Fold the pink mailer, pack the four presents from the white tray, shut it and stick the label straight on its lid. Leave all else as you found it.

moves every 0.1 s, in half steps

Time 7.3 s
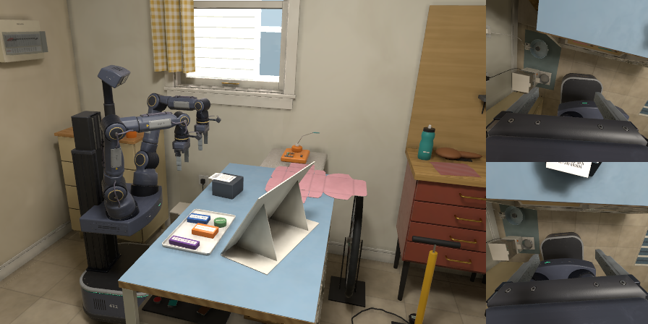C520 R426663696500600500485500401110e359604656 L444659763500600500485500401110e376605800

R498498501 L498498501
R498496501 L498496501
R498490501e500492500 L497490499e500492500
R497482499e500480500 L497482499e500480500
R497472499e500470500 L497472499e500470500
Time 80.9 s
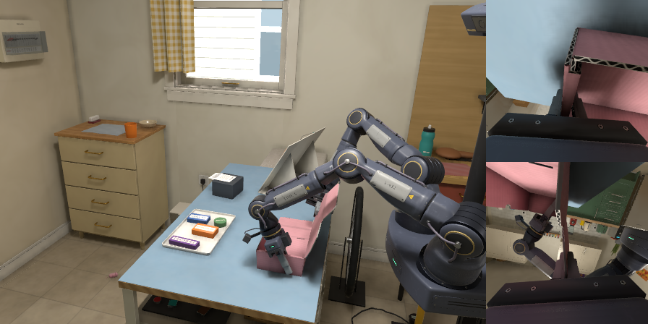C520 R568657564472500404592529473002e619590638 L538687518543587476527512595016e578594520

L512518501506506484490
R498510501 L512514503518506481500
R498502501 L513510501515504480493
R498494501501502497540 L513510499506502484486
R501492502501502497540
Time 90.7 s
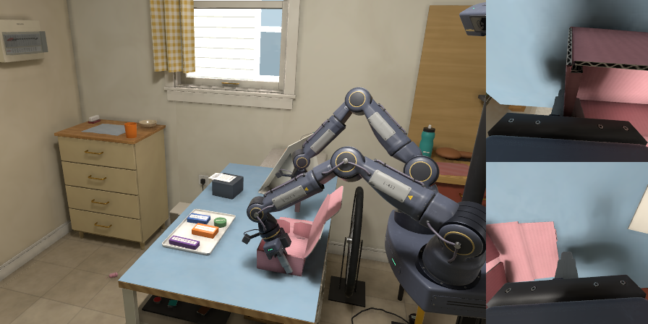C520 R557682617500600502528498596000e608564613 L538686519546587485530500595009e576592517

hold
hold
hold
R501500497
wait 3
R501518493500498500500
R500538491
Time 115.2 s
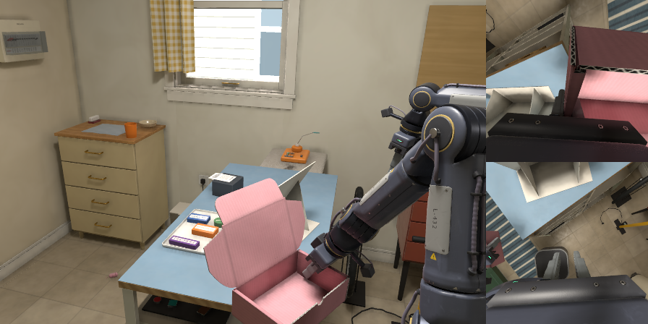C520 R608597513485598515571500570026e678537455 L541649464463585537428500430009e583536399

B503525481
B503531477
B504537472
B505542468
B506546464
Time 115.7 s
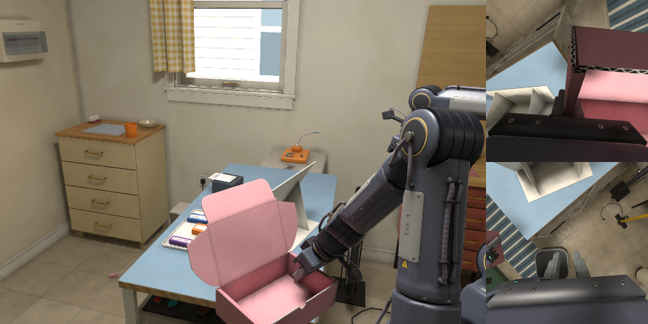C520 R604597503486598517577500563026e669537440 L534649461467585541422500437009e570536393

B506552460
B506556458
B507561454
B508565450
B509568447
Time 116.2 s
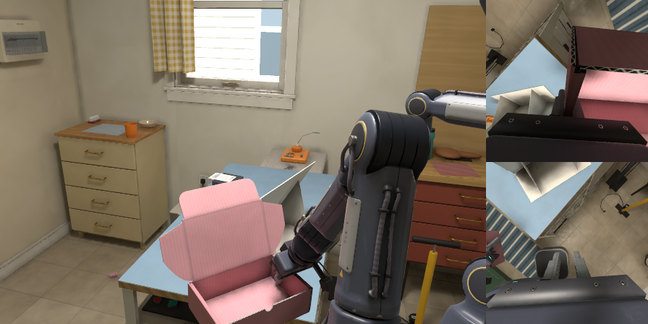C520 R597597488489598519587500550026e651537415 L521649458473585546413500450009e546536385

B510569447
B510572445
B510576442
B510576442
B511578441
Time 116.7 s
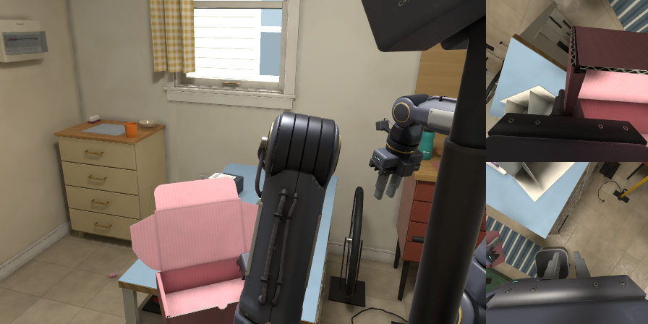C520 R585597471493598520595500532026e623537389 L504649456483585550405500468009e514536380

B511578440
B510576442
B510576441
B510575442
B510574443
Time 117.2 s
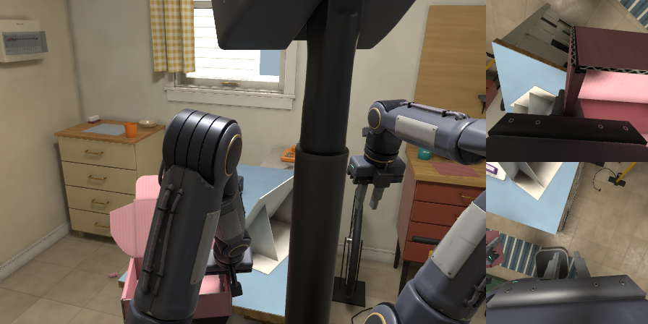C520 R568597456498598521599500511026e589537368 L486649459494585552401500489009e480536382

B510572445
B510571446
B509566449
B508564451
B507558455
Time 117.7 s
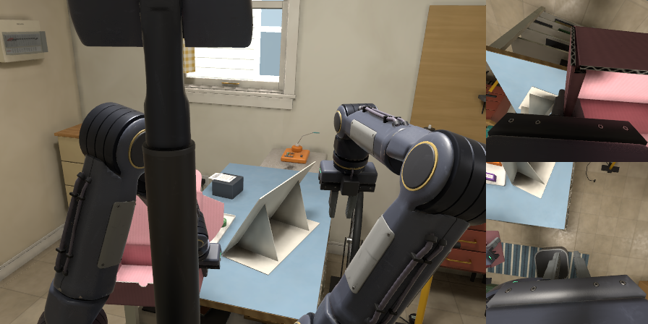C520 R551597446502598521600500492026e554537355 L471649464504585553400500508009e450536390

B506554459
B506550462
B505547465
B505540470
B504535473
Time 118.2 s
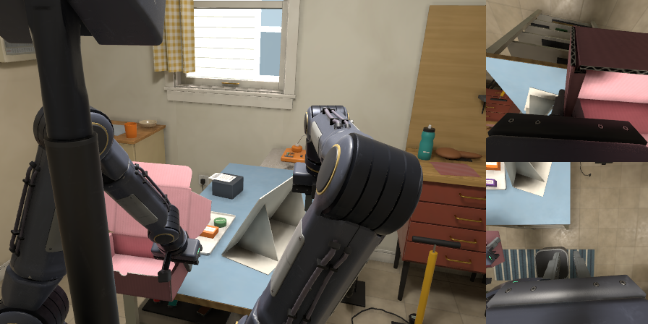C520 R538597441505598521598500479026e529537351 L461649470511585552402500521009e431536399

B503528478
B502523482
B502516487
B501511492
hold
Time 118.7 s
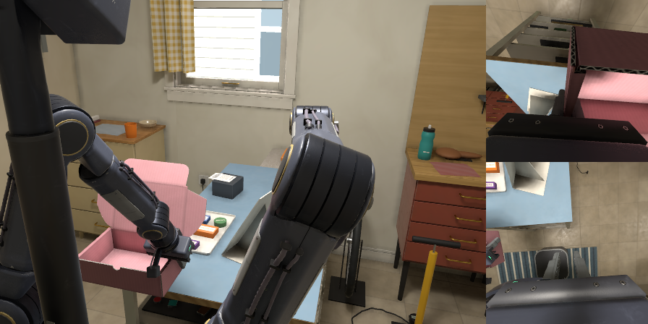C520 R532597440506598521596500473026e518537350 L457649473514585551404500527009e423536403

B500504498
B500507495
B500514490
B500520486
B500527482
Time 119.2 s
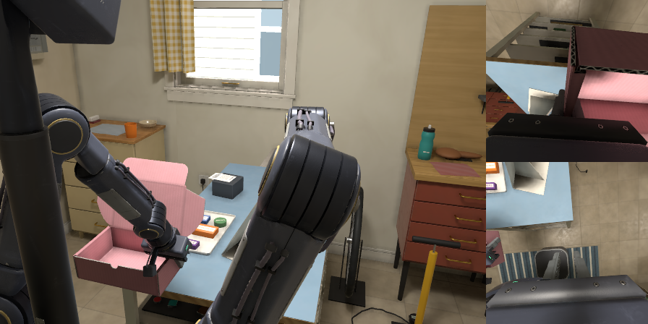C520 R530597439506598521596500471026e513537349 L456649473515585551404500529009e418536405

B500532479
B501538475
B501543471
B501548468
B501553465
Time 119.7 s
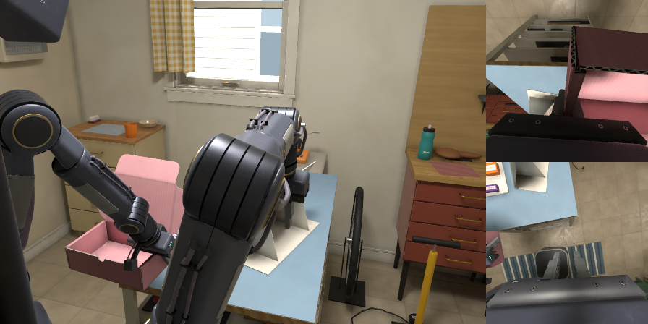C520 R518597436508598520593500463026e492537349 L447649478519585549407500537009e403536414

B502557461
B502561459
B502564457
B502569454
B503572452
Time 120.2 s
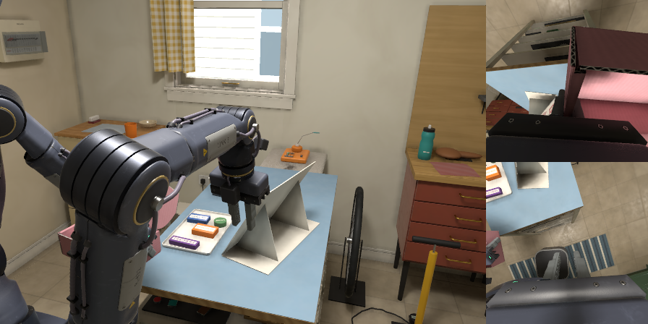C520 R496597434511598518586500449026e459537352 L433649487527585545414500552009e381536429

B503574450
B503576449
B503576449
B504579447
B504579447
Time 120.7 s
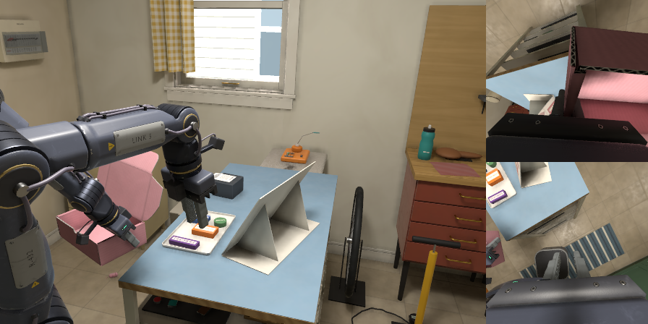C520 R472597437514598516575500434026e420537363 L419649500535585540425500566009e357536453

B503578448
B503578447
B503577448
B503576449
B503573451
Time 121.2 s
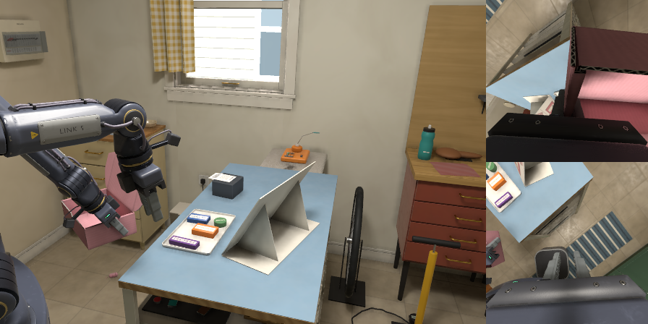C520 R447597444517598513562500421026e383537380 L407649516542585532439500579009e338536481

B503572452
B503567456
B502564457
B502560459
B502557461
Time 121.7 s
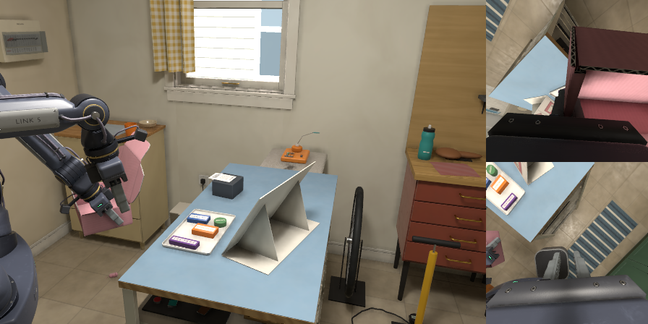C520 R428597454519598510548500412026e354537401 L399649531546585525452500588009e326536507

B502553465
B501546469
B500541472
B500536476
B500531479
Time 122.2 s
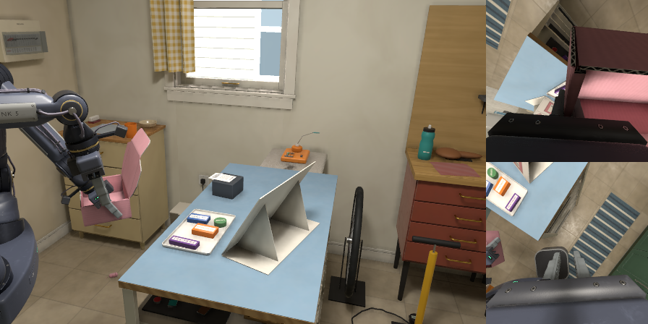C520 R415597462520598508538500408026e336537418 L396649542549585520462500593009e320536527

B501525483
B501519487
B500513492
B500507496
B500503498
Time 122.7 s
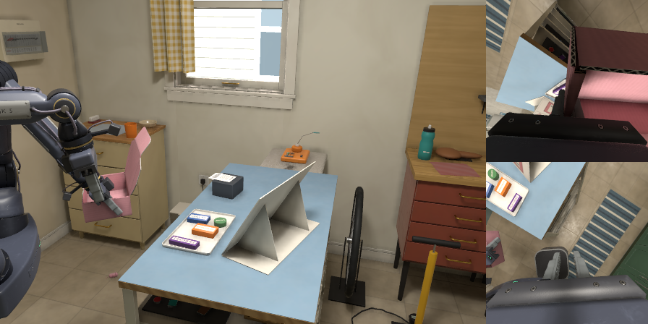C520 R411597466520598507534500406026e330537425 L395649546550585518466500594009e318536534

B502505498
B503510495
B505516493
B507522490
B509528488
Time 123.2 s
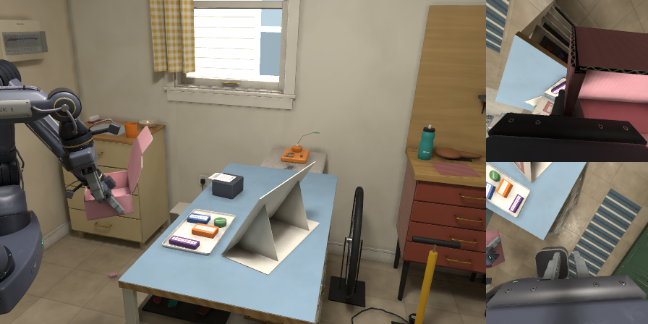C520 R410597470520598507532500405026e328537431 L395649551550585517468500595009e319536540

B510533486
B512538484
B514543481
B516547479
B517551477
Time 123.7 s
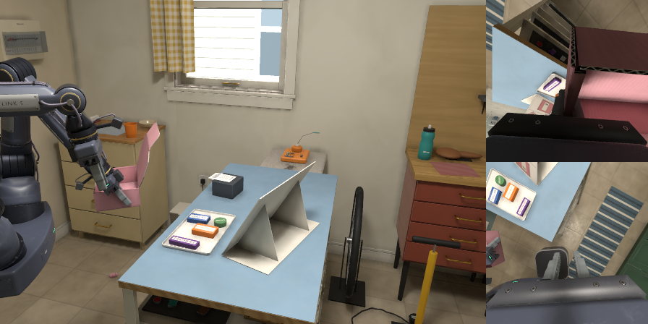C520 R408597484521598506527500404026e324537451 L398649566551585514474500596009e321536560

B518555476
B519559474
B521562473
B522565471
B523567470
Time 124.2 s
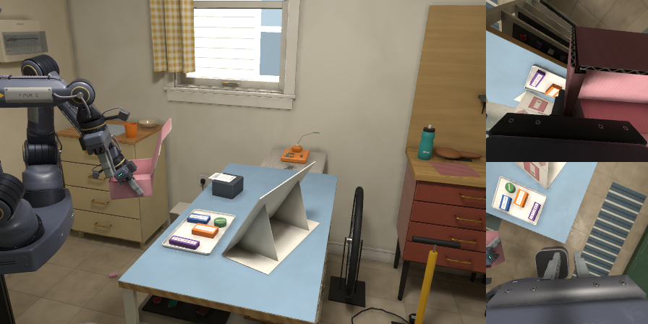C520 R406597506521598504517500402026e319537481 L404649588552585509483500599009e327536590

B523569469
B524571469
B525574467
B525572468
B526576466
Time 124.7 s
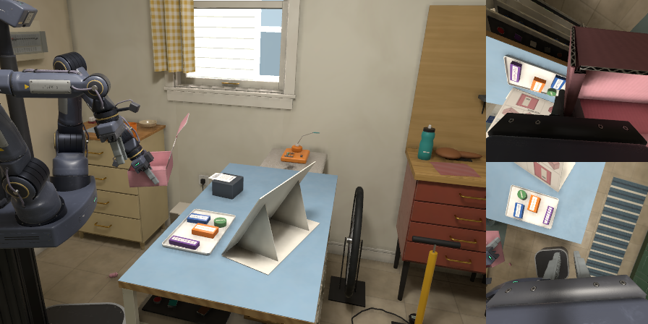C520 R407597532521598501506500400026e318537517 L414649614553585503495500600009e338536625

B525574468
B525575467
B525573468
B524572468
B524571469
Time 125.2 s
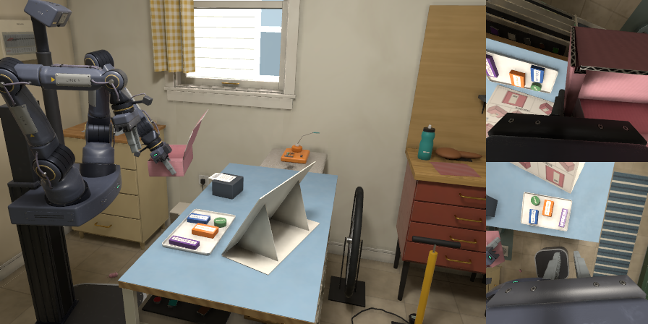C520 R411597559521598499494500400026e320537554 L428649640553585497506500600009e353536659

B522567470
B522566471
B521564472
B520560474
B519556475
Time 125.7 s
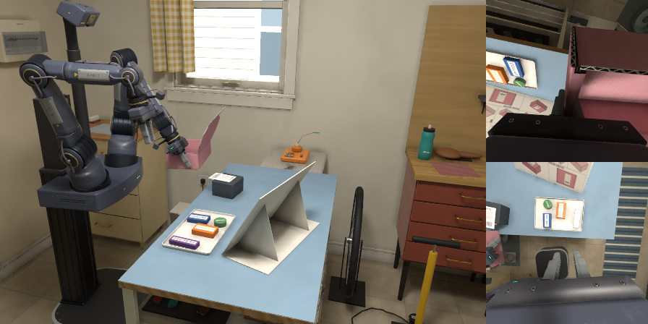C520 R417597583521598496484500401026e326537587 L442649661552585491516500599009e369536688

B517551477
B516548478
B514544481
B513539483
B511533486
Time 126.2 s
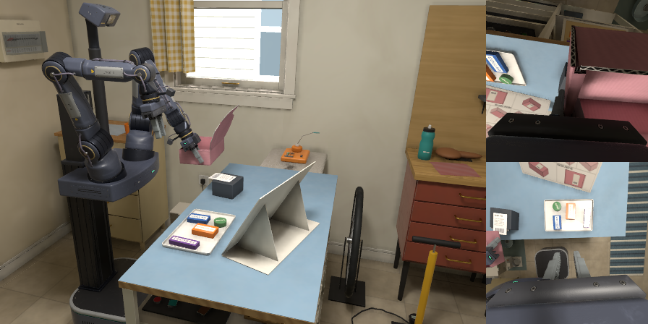C520 R422597598521598495477500403026e333537609 L453649674551585488523500597009e383536707

B509528487
B507522490
B505518492
B504512495
B502506497
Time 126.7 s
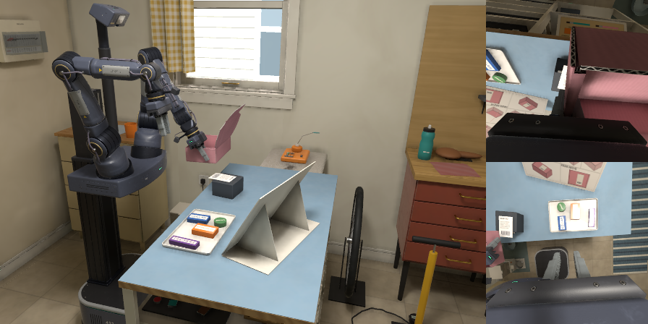C520 R426597606521598494474500404026e336537620 L459649681551585486527500596009e390536716

hold
hold
hold
hold
hold
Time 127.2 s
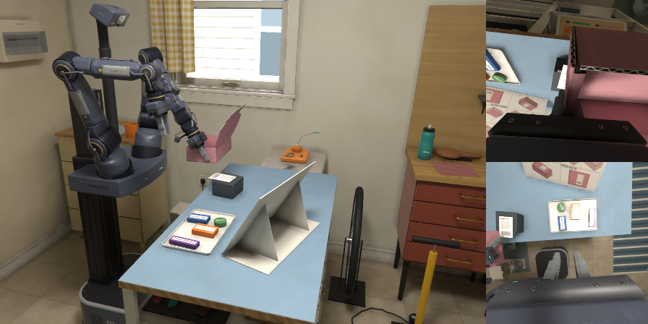C520 R426597606521598494473500404026e336537620 L459649681551585486527500596009e390536716

B503504500
B510515499
B519529498
B525540497
B527543497
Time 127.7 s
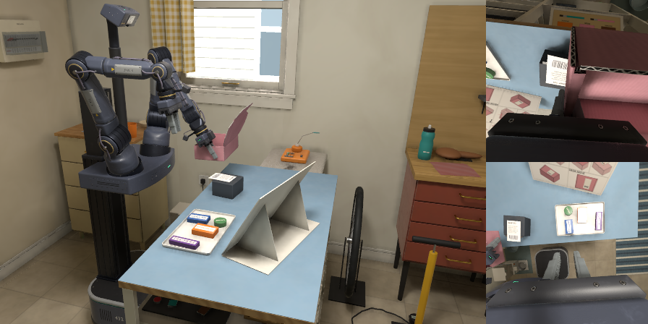C520 R436597616521598494473500404026e345537628 L470649691551585486527500596009e399536724

B526541497
B520531497
B511517498
hold
hold
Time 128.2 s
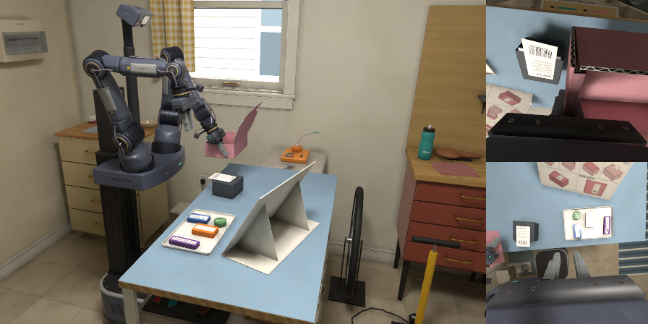C520 R446597624520598494472500404026e355537639 L480649699550585485528500596009e411536734

hold
hold
hold
hold
hold
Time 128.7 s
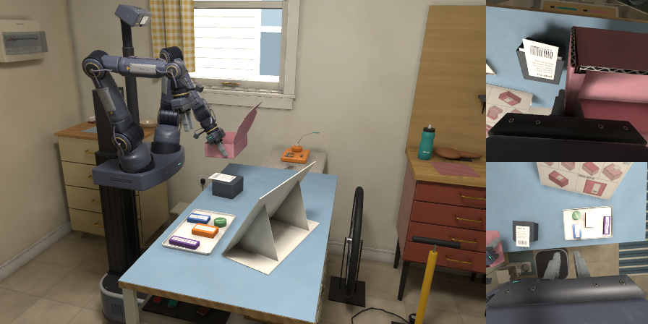C520 R445597623520598494472500404026e356537639 L480649698551585485528500596009e411536733

L530504513
L564510524
L579518530
L577522529
L566536525
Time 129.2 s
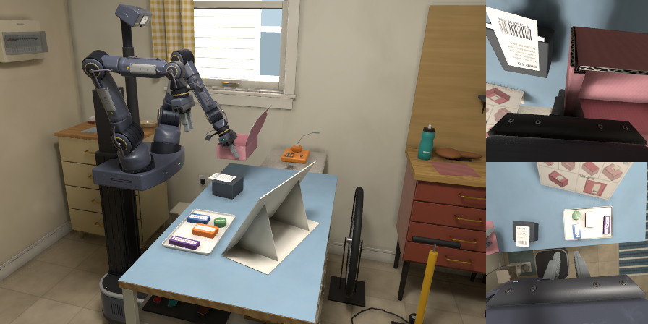C520 R445597623521598494472500404026e356537639 L496653703550585485528500596009e424539734

L556552521
L538568516
L522576510
L509580505
L501578502
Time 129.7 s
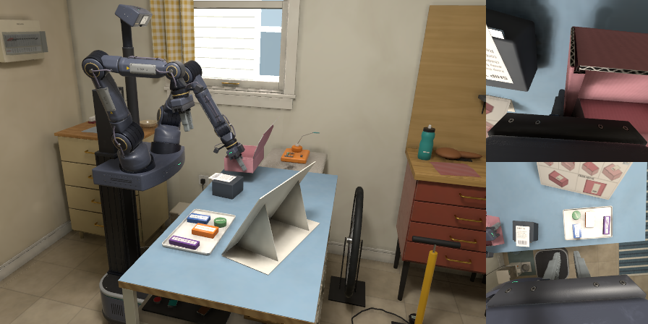C520 R445597623521598494472500404026e356537639 L503672705550585485528500596009e435552717

L499572503
L499560503
L497542503e510544463
L497530503500498500525
L499516503
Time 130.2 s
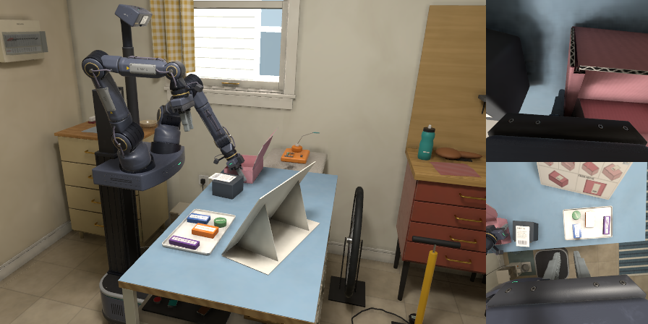C520 R445597623521598494472500404026e356536639 L503685706551585486528500596009e437566703

hold
hold
hold
hold
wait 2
R512544477502502504500 L487448506
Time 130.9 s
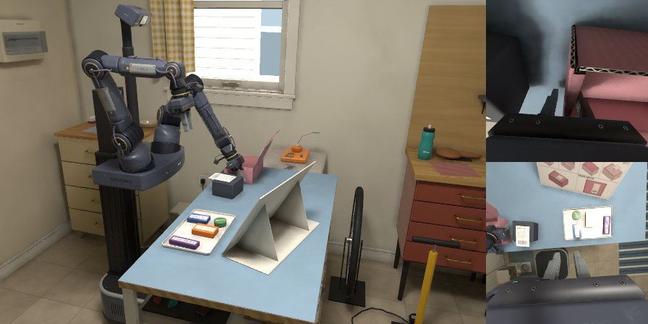C520 R445597623521598494472500404026e356536639 L503685706550585486527500596034e438566703

R522592451501502508500 L475398513497496499500
R526618436501504508500 L474378529491480500500
R526618436501504508540 L482388552484458503500
R527616437501504508540 L491406583478442505500
R528616437501502508540 L498426602475434507500
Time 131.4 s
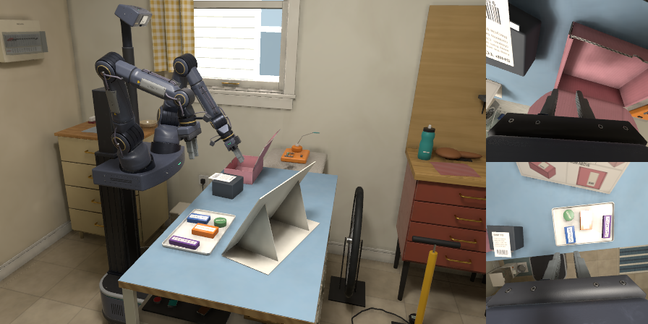C520 R452624608513599496470500405026e373538630 L499659716552585490503510599034e428543729

R528614437501502508540 L500454597473428508500
R528616435501504508540 L499472581471422509500
R527616433501504508531 L500482577469420510500
R526616436503504507500 L501484585468418508500
R526616436501504508500 L501482594468418508500
